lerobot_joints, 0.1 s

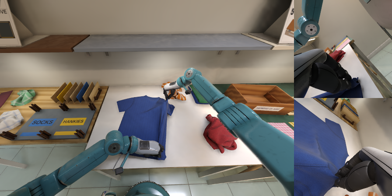R joints 67 18 -42 50 72 -71 -52, 634 -154 853, 0 -1 -100, 41 91 -1, 0, tips 15 40 125, 22 51 126, 5 42 123. L joints 21 26 -53 120 59 -51 -35, 289 -56 822, 0 -41 -91, -4 91 -41, 0, tips 14 -40 125, 23 -51 126, 3 -51 126. Torso joints 284. Base. Head -1 46. Camera 159 -3 1340, 70 -1 -72, -2 -100 0
{"right_j1.pos": 66.5, "right_j2.pos": 18.1, "right_j3.pos": -41.9, "right_j4.pos": 50.4, "right_j5.pos": 72.1, "right_j6.pos": -71.0, "right_j7.pos": -52.5, "right_grip.pos": 0, "right_thumb_x.pos": 14.7, "right_thumb_y.pos": 39.8, "right_thumb_z.pos": 124.8, "right_index_x.pos": 22.4, "right_index_y.pos": 50.9, "right_index_z.pos": 125.9, "right_middle_x.pos": 5.3, "right_middle_y.pos": 42.0, "right_middle_z.pos": 122.8, "left_j1.pos": 21.0, "left_j2.pos": 26.2, "left_j3.pos": -52.8, "left_j4.pos": 119.6, "left_j5.pos": 59.0, "left_j6.pos": -50.9, "left_j7.pos": -35.0, "left_grip.pos": 0, "left_thumb_x.pos": 14.4, "left_thumb_y.pos": -40.0, "left_thumb_z.pos": 124.9, "left_index_x.pos": 22.7, "left_index_y.pos": -51.4, "left_index_z.pos": 126.0, "left_middle_x.pos": 3.2, "left_middle_y.pos": -51.1, "left_middle_z.pos": 126.0, "t1.pos": 284.1, "forward.pos": 0.0, "left.pos": 0.0, "turn_left.pos": 0.0, "pan.pos": -1.0, "tilt.pos": 45.9}

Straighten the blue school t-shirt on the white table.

{"right_j1.pos": 66.4, "right_j2.pos": 16.7, "right_j3.pos": -42.5, "right_j4.pos": 50.3, "right_j5.pos": 71.3, "right_j6.pos": -70.2, "right_j7.pos": -51.3, "right_grip.pos": 0, "right_thumb_x.pos": 18.8, "right_thumb_y.pos": 72.5, "right_thumb_z.pos": 108.7, "right_index_x.pos": 18.0, "right_index_y.pos": 27.0, "right_index_z.pos": 114.1, "right_middle_x.pos": 5.1, "right_middle_y.pos": 37.3, "right_middle_z.pos": 119.6, "left_j1.pos": 20.8, "left_j2.pos": 26.6, "left_j3.pos": -52.7, "left_j4.pos": 120.0, "left_j5.pos": 58.9, "left_j6.pos": -51.1, "left_j7.pos": -34.7, "left_grip.pos": 0, "left_thumb_x.pos": 18.9, "left_thumb_y.pos": -72.4, "left_thumb_z.pos": 108.8, "left_index_x.pos": 17.9, "left_index_y.pos": -27.8, "left_index_z.pos": 114.0, "left_middle_x.pos": 4.9, "left_middle_y.pos": -39.5, "left_middle_z.pos": 119.1, "t1.pos": 284.5, "forward.pos": 0.0, "left.pos": 0.0, "turn_left.pos": 0.0, "pan.pos": -1.0, "tilt.pos": 45.9}
